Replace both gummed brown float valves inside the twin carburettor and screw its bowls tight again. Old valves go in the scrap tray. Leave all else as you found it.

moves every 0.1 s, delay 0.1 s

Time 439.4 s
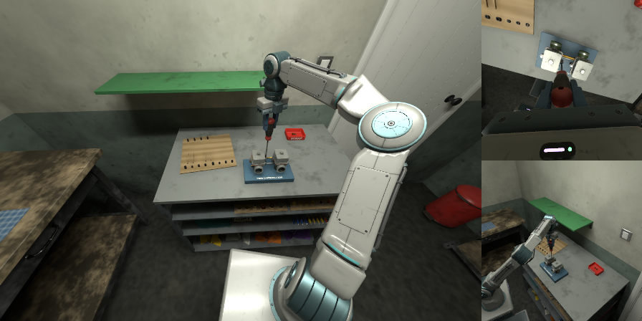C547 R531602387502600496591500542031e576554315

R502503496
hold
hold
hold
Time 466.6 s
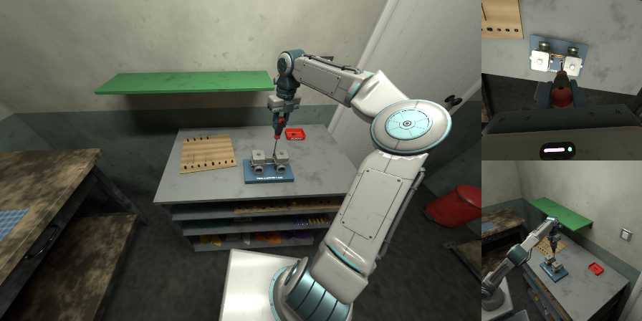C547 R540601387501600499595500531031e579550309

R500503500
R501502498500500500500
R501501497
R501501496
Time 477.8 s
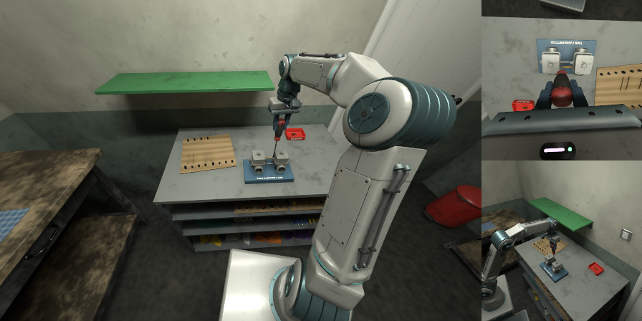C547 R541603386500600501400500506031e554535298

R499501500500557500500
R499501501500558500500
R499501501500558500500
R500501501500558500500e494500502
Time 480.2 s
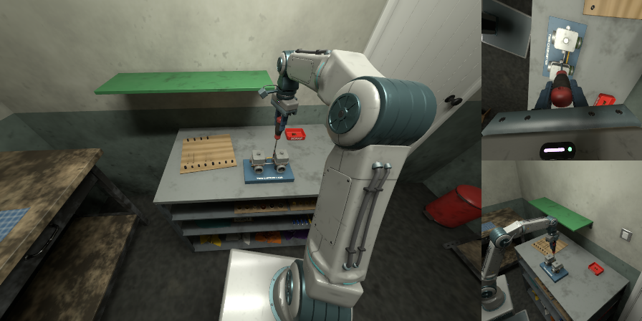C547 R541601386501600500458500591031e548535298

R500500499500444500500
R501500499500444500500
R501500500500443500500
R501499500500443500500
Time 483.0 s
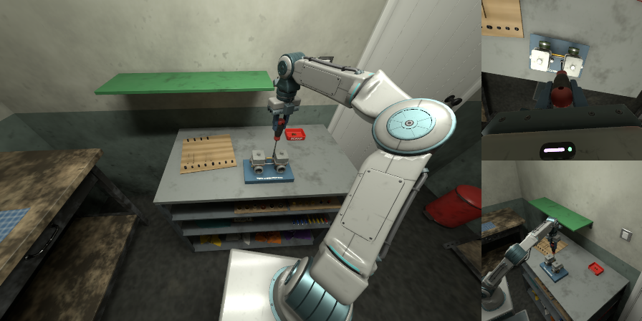C547 R541602386500600500595500532031e578548306

R502501496
R502501496
R501501496
hold
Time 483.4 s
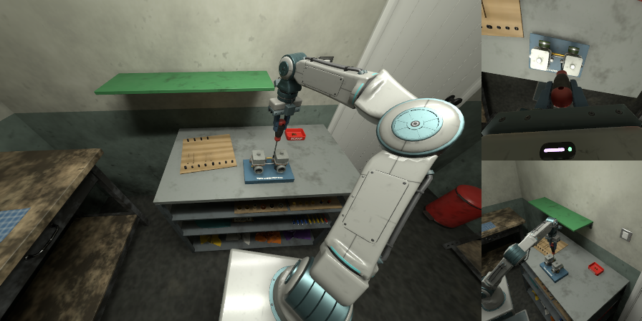C547 R541602385499600500595500532031e579547305

R500502500
R499503504
R499503504
hold
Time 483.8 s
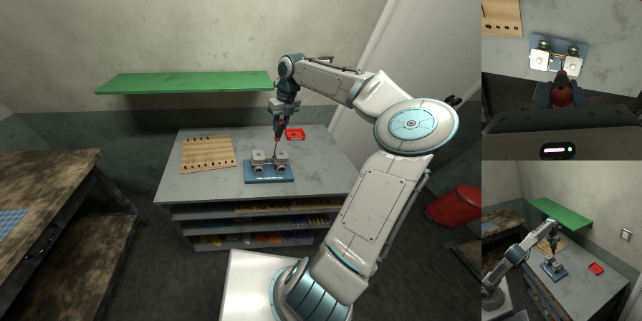C547 R541603386500600499595500532031e578548306

hold
R500501501500524500500e497498498
R500501500500547500500
R501501500500557500500
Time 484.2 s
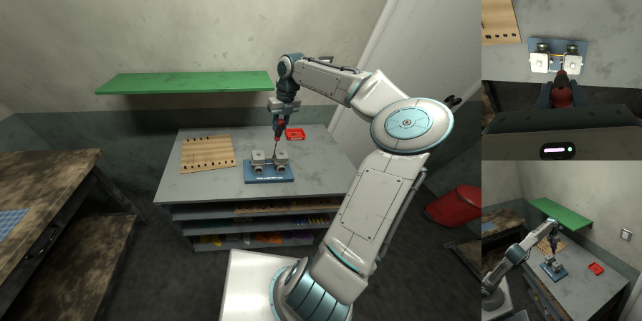C547 R541603386500600498600500509031e577548307

R501501500500558500500
R500501500500558500500
R499501500500558499500
R499501500500558499500
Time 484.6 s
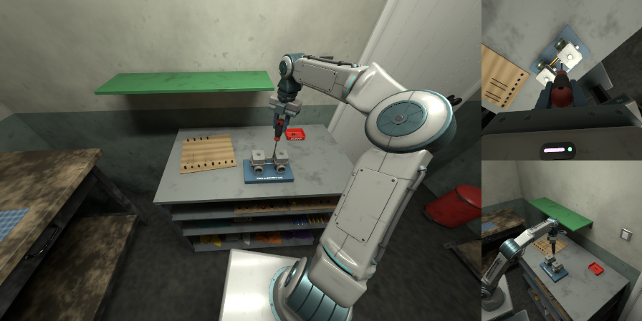C547 R541603386499600499573500431031e571543304

R500501500500558500500
R500501500500558500500e489494495
R500501500500557500500
R500501500500557500500
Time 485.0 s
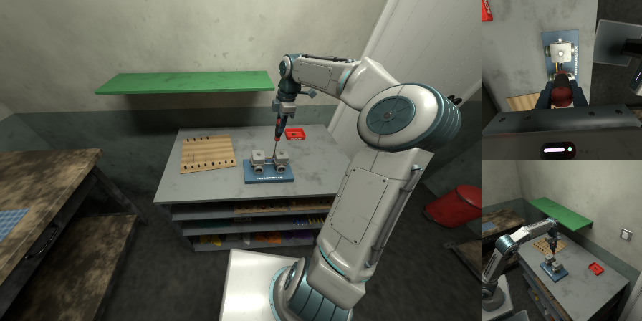C547 R541603386499600500485500401031e564538301

R500501500500558500500
R500501500500558500500
R499501500500558500500
R500501500500557500500
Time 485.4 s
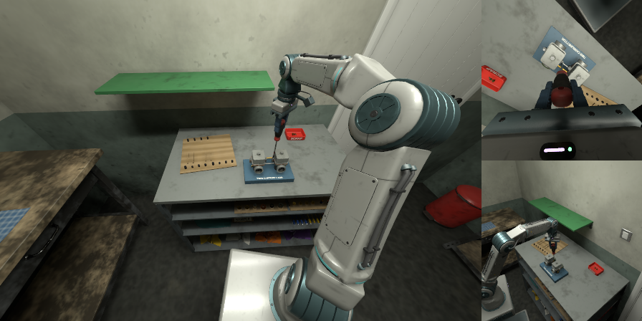C547 R541603386499600501416500446031e558536299

R499501500500557500500
R499501501500558500500
R499501501500558500500
R500501501500558500500
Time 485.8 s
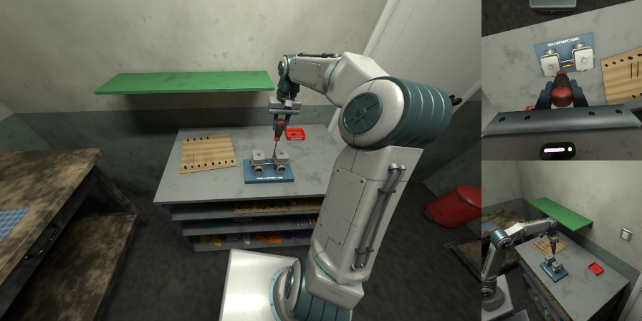C547 R541603386501600501404500528031e552535298

R500501501500557500500e494500501
R500501501500557500500
R500501501500558500500
R500501501500558500500
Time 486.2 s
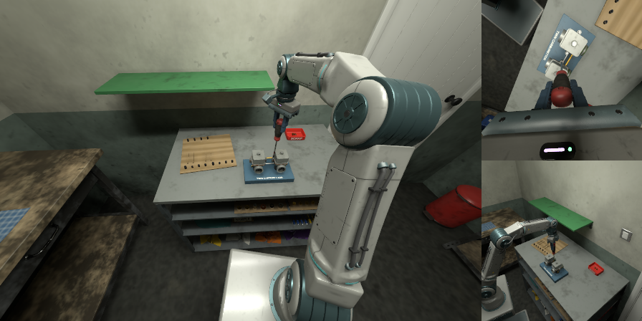C547 R541603386501600500457500590031e549535299

R501501501500558500500
R501501501500558500500
R499501501500557499500
R499501500500557499500
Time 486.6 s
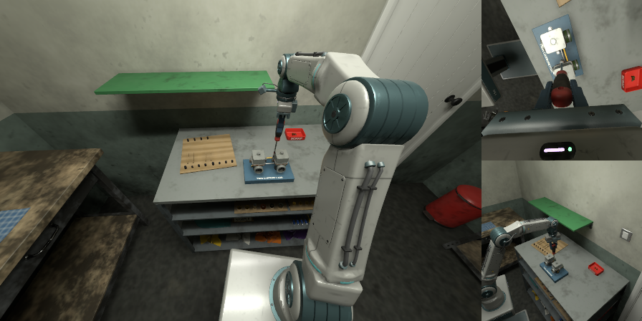C547 R541603386501600499530501595031e547535299

R500501501500558499500
R501501501500558500500
R501501500500553500500e497500499
R500497500
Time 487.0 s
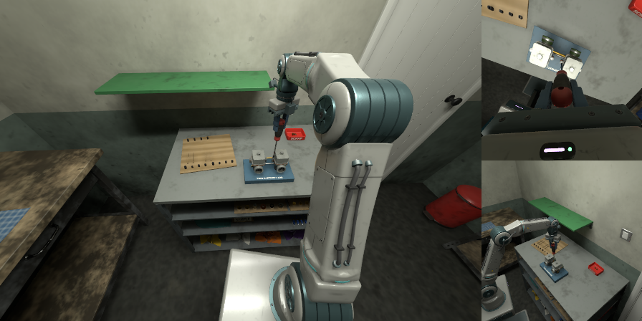C547 R541603386500600498591501541031e543535300

R500493499501500500500
R500493501500472500500
R500496500500453500500
R500500500500445500500
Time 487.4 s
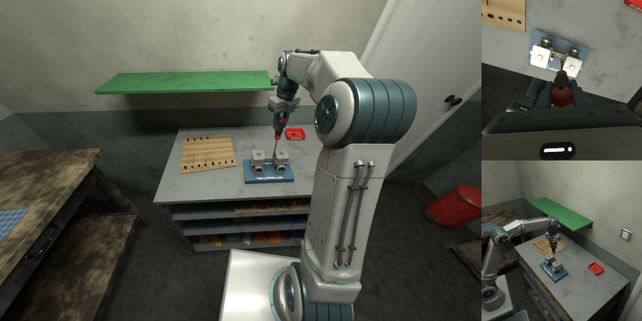C547 R541601386501600498586500551031e543535299

R500500499500444500500
R499499499500444500500
R499500500500443500500
R500500499500443500500
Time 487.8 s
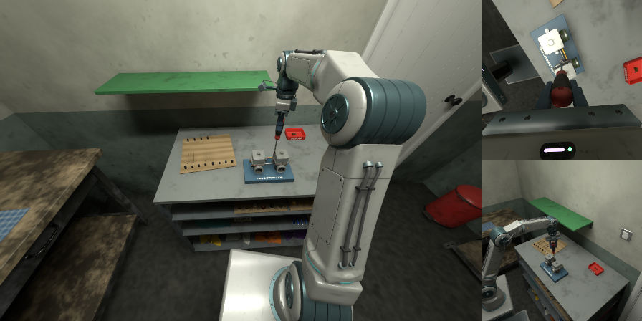C547 R541601386502600499521500598031e546535299

R500499499500443500500
R500499499500443500500e511500498
R500500499500443500500
R501500498500444500500
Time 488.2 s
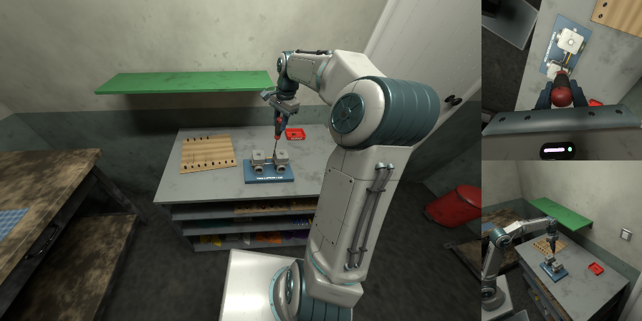C547 R541601386502600501441500580031e549534298

R501500499500444500500
R501500499500443500500
R500500501499443500500
R501500500500443500500
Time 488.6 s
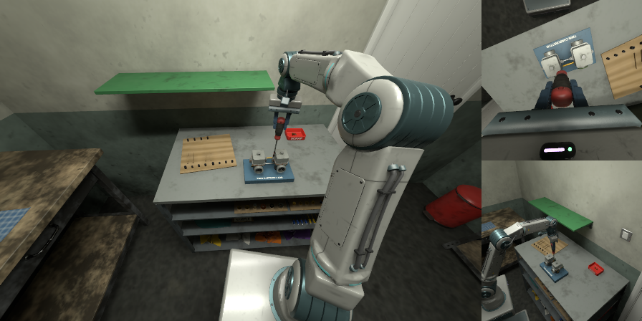C547 R541601385500600501401500510031e553535297

R501500500500443500500e513503502
R501499500500443500500
R501499500500443500500
R500500501500443500500
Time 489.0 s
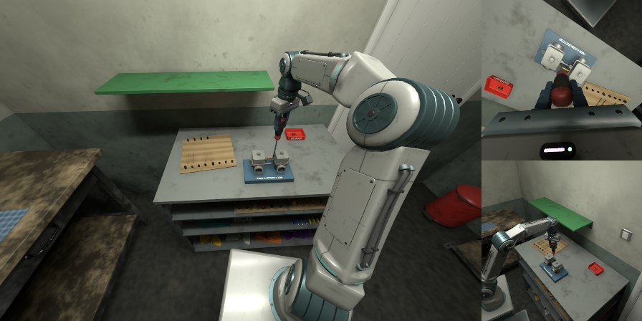C547 R541601386499600501426500433031e558536298

R500500500500444500500
R500500500500444500500e515506504
R500500500500443500500
R500499500500443500500
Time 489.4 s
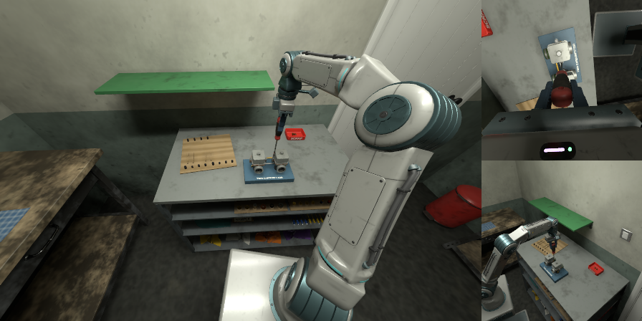C547 R541601386499600500500500400031e563538300

R499500500500443500500
R499500500500443500500
R500500500500443500500
R501500500500444501500e517511507
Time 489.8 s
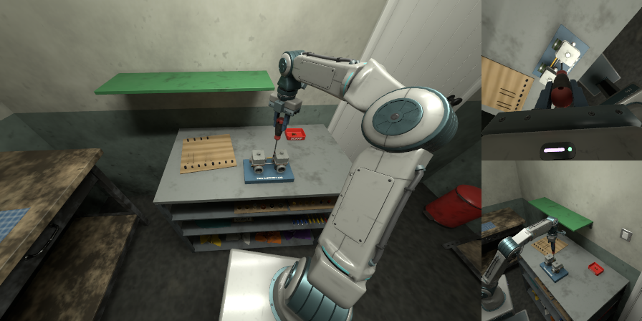C547 R541601386500600498575499434031e568541302

R501499500500444501500
R500499500500443500500
R499500500500447500500
R499502500500467500500
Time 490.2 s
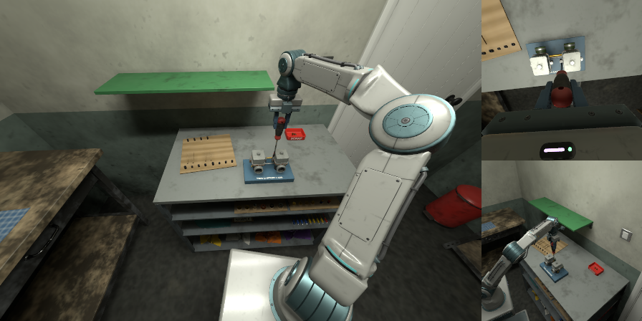C547 R541601386500600498599500511031e575546305

R500504500500487500500
R499504499
R499503500
R500502501
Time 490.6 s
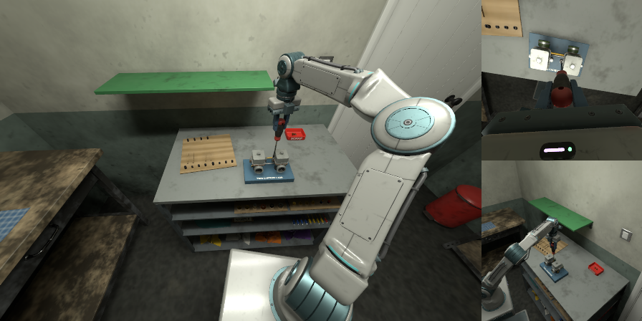C547 R541602386501600498595500531031e577547307

R500501503
R499501504
R499501504
R499501504
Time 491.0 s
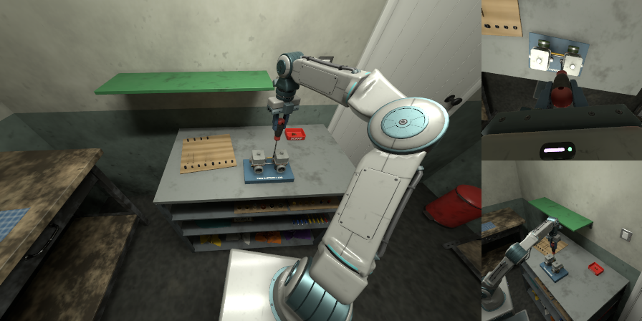C547 R541602387501600497595500531031e577548308

R499501504
R498501505
hold
R500502500
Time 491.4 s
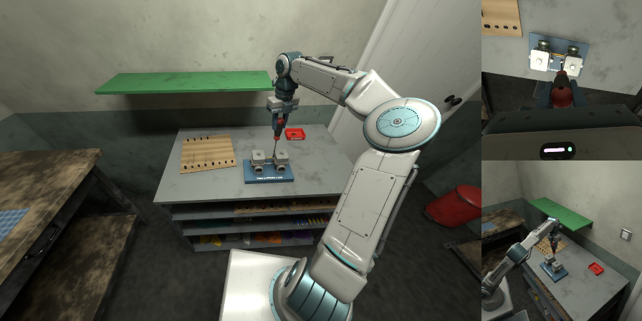C547 R540602387502600495595500531031e576549310

R502503496
R502503496
hold
hold
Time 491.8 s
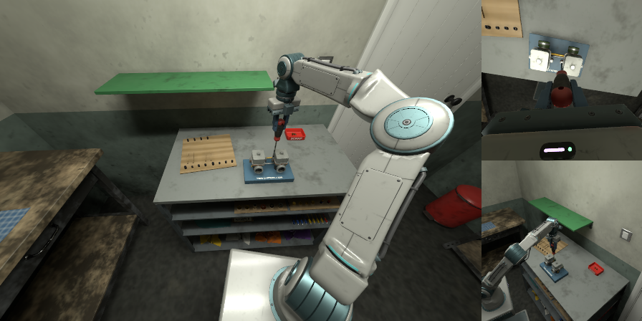C547 R541603386500600499595500531031e577548307

R500501500500524500500
R501501500500547500500e491492495
R501501500500557500500
R501501501499558500500
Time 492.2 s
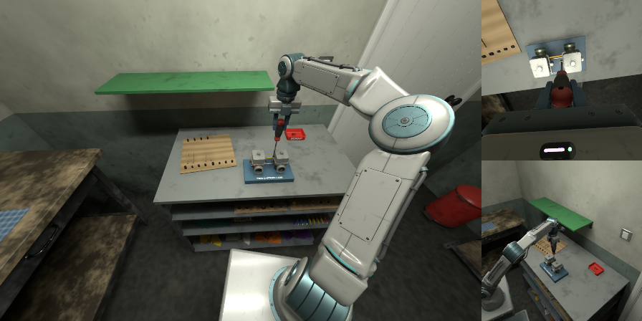C547 R541603386500600499599500487031e575546306

R500501499500558500500
R499501499500557499500
R499501500500557499500
R500501501499558500500
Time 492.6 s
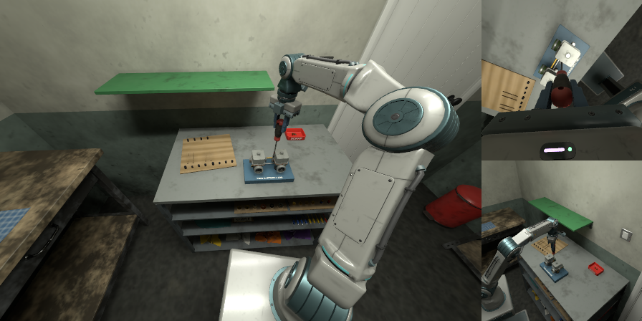C547 R541603386499600499547500412031e567540302

R500501500500558500500
R500501500500558500500
R500501500500558500500e490494495
R499501500500557500500
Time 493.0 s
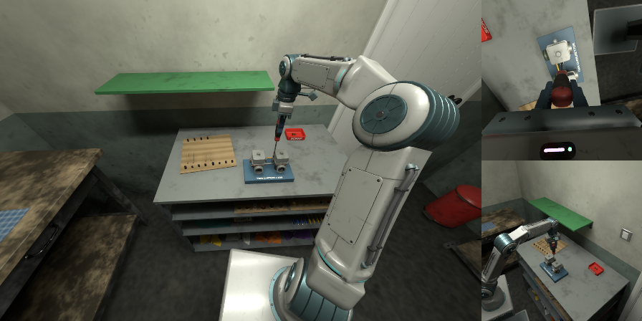C547 R542603386499600500474500404031e562538300

R500501500500557500500
R500501500500558500500
R499501500500558500500
R500501500500557500500
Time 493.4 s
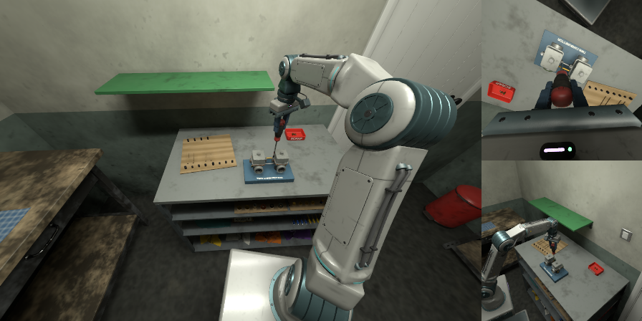C547 R541603386499600501406500466031e556536298

R500501501500557500500
R500501501500558500500
R498501501500558499500
R498501499501558499500e493500499
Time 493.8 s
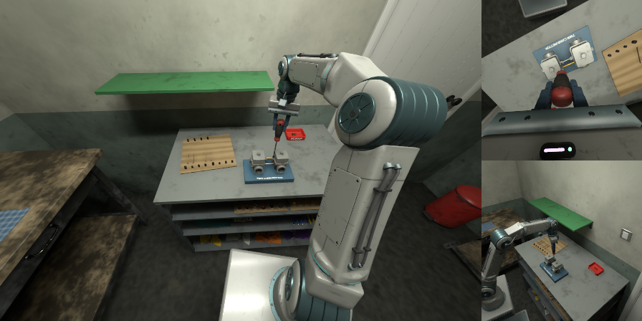C547 R541603386500600500408500539031e552535298

R500501500501557500500
R502501502500557501500
R500501501500558500500
R499501501500558499500
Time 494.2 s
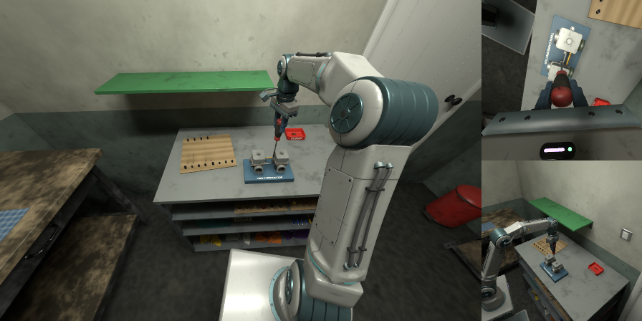C547 R541603386501600499478501598031e548535298

R499501501500558499500
R501501501500558500500
R501501501500557500500
R501501499501557500500
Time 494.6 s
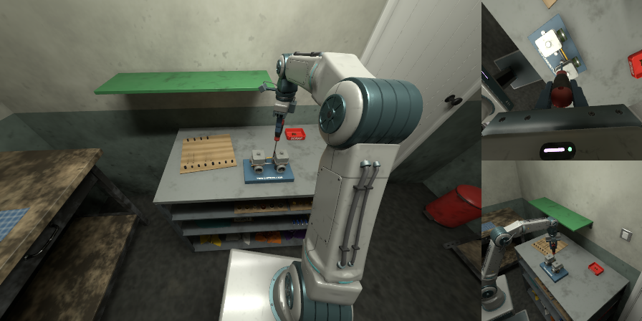C547 R541603386501600499550501586031e545535299

R501501501500558500500
R501501500500553500500
R499497500500529499500
R499493500500500499500
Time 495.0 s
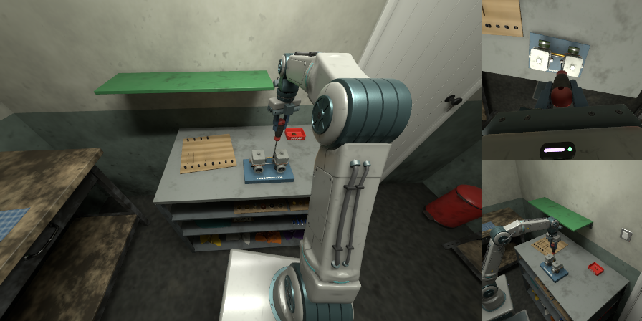C547 R541603386500600498596500527031e542535299

R500493500500472500500
R500497500500453500500
R500499500500445500500e510499499
R499499499500444500500
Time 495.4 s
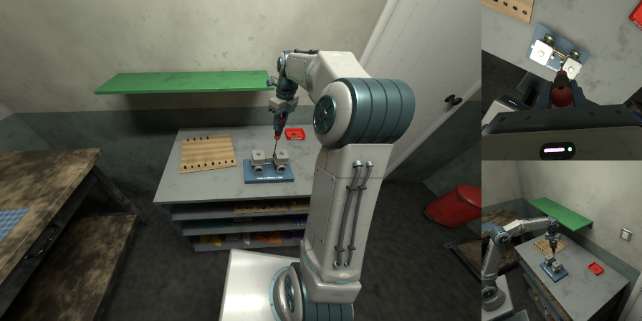C547 R541601386502600498574500567031e543535299

R502500499500444501500
R499500499500443500500
R499500499500443500500
R500499499500443500500
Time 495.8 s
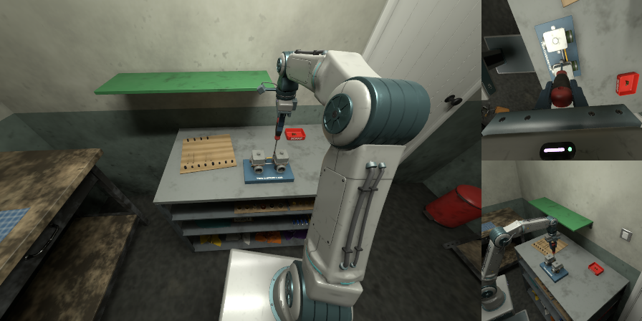C547 R541601386502600500500500600031e546535298

R501499498500443500500
R501500499500444500500
R501500499500444500500
R501500499500443500500e512501501
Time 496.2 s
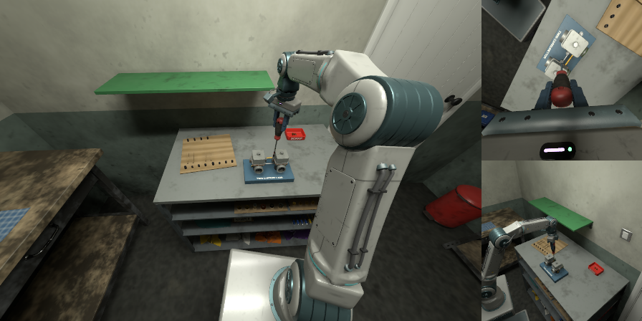C547 R541601385501600501426500568031e549534297

R501499499500443500500
R501499500500443500500
R500500500500443500500
R501500500500443500500
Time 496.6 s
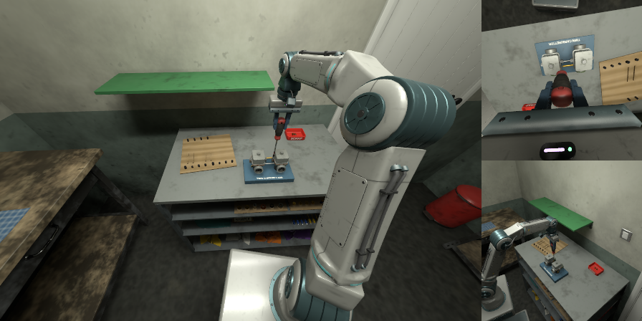C547 R541601385500600501401500490031e554535297

R501500500500443500500
R499500500500443499500
R499500501500443499500e514505505
R501499501500444500500
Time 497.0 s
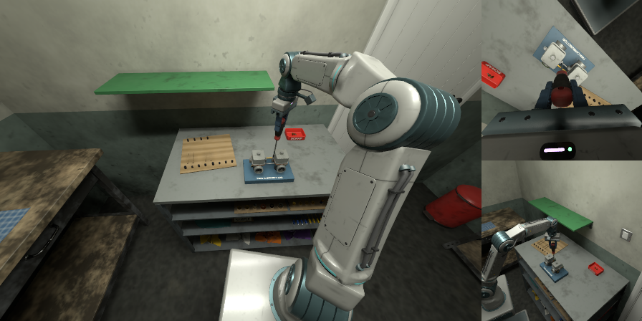C547 R541601385499600501441500419031e558536298

R503499501500444501500
R500500500500443500500
R499500500500443500500
R500500500500443500500
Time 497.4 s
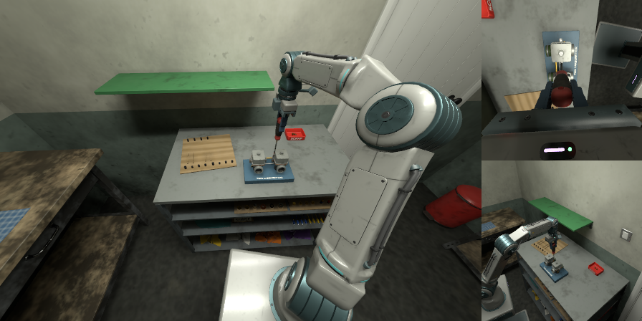C547 R541601386499600499521500402031e564538300

R500500500500443500500
R499500501500443500500e516510507
R499500500500443500500
R500500500500444500500
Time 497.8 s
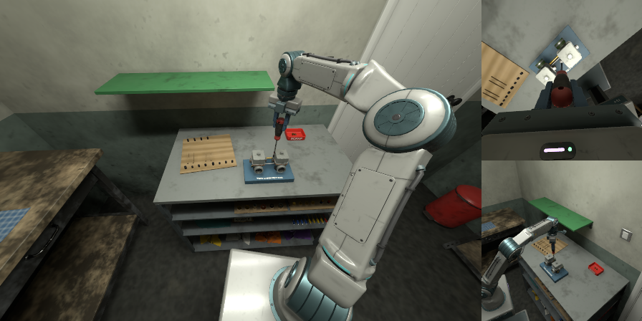C547 R541601386500600498587500450031e570542303

R499499499500444500500
R499500500500447500500
R500502500500466500500
R500504500
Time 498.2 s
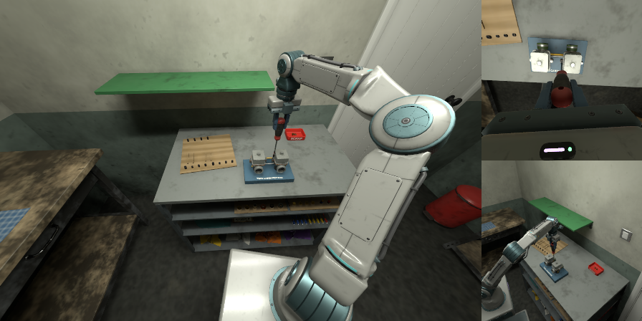C547 R541602386501600498597500525031e575546306

R499504499
R500503500500500500500
R500502501
R500501503
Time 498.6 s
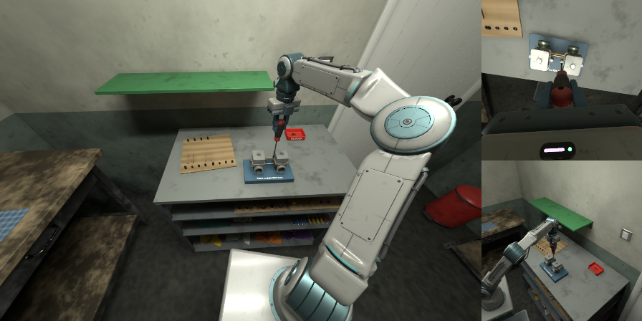C547 R541603386500600498596500530031e576547306

R499501504500500500500
R499501505
R499501505
R499501504
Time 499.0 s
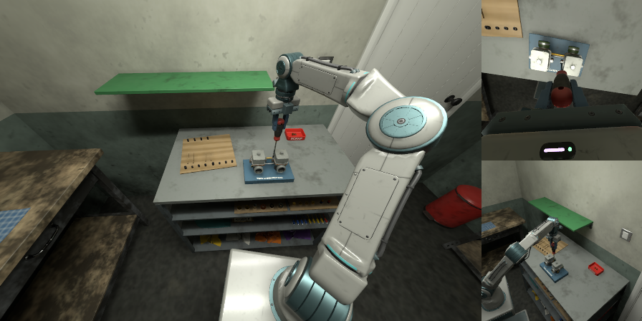C547 R541603387501600497595500530031e576548308

R499501504
R499501504
R501502500
R502503497
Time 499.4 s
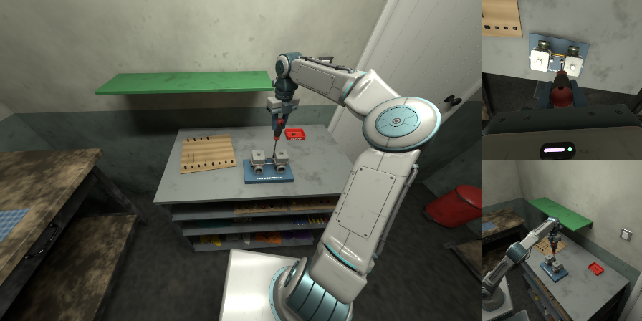C547 R540603387501600496595500530031e576548309

R502502496
hold
hold
hold
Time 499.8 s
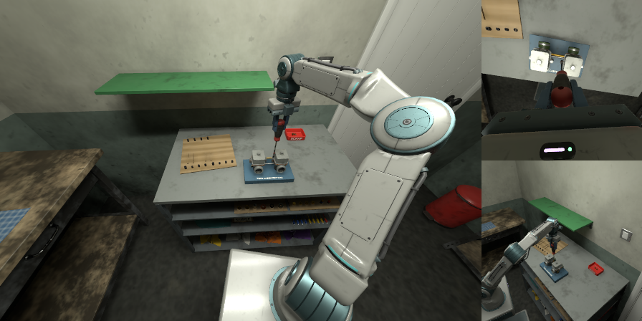C547 R541603386500600499595500530031e577547306

R502501501499524500500
R502502501499548500500e489494497
R500502501499558499500
R500502499500558499500
